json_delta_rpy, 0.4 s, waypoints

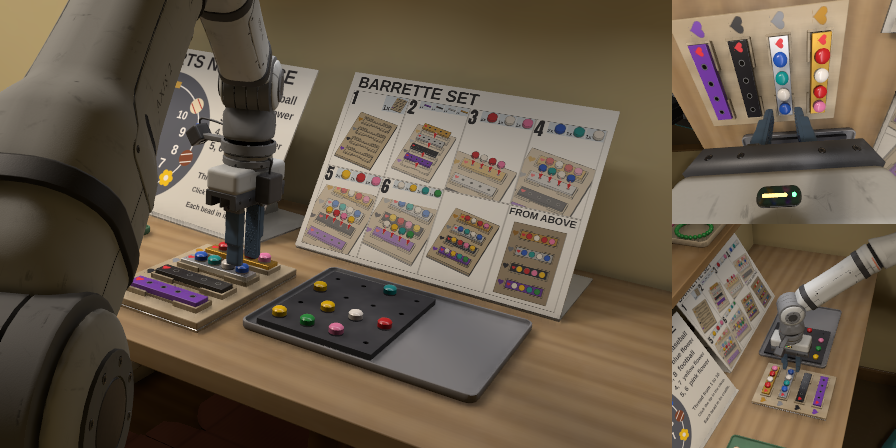R 485 487 56, -1 0 -100, 91 42 -1, 29. Camera -9 -343 419, 58 75 -31, 80 -59 8

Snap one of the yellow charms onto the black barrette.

{"arm": {"position": {"x": -6.1, "y": -64.3, "z": 14.4}, "rotation": {"roll": 0.1, "pitch": 0.0, "yaw": 0.0}}}
